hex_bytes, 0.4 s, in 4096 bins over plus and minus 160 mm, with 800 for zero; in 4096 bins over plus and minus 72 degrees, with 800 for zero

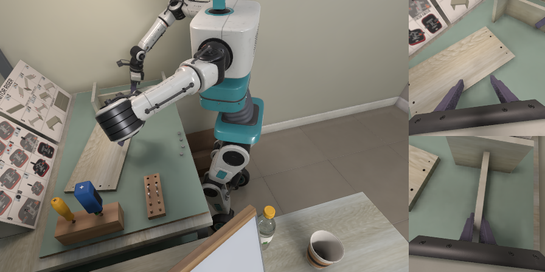R -442 735 1110, -34 94 -9, -27 0 96, 16. L -366 693 736, -46 87 21, 41 0 91, 80. Base. Camera 1534, -3 69 72, 100 4 0

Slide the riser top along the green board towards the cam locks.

800800800800800800FFF84A7C882B8037F17E1388800800800
